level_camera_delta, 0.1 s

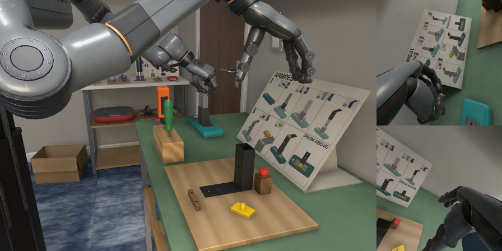R 161 78 539, 0 100 0, 100 0 4, 96, tips 17 -13 122, 29 106 124, 6 107 125, -18 107 121. L 75 214 1022, 24 92 31, -90 9 43, 0, tips 17 -34 108, 25 -54 110, 6 -45 64, -14 -42 57. Camera 400, 0 32 95, 100 1 0

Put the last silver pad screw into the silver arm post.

R500500500 L506527544501492500500t501494497i499507495m500500500r500501501
